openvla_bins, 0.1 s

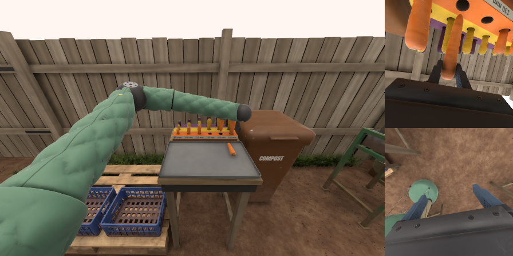R 666 115 218, 0 89 46, 98 9 -19, 110. L 197 -80 828, -22 -4 97, -97 12 -22, 31. Base. Head 12 27. Camera 500, -1 -89 -46

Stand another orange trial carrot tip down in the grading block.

128 128 128 128 128 128 255 128 137 133 128 128 128 61 128 128 128 128 128
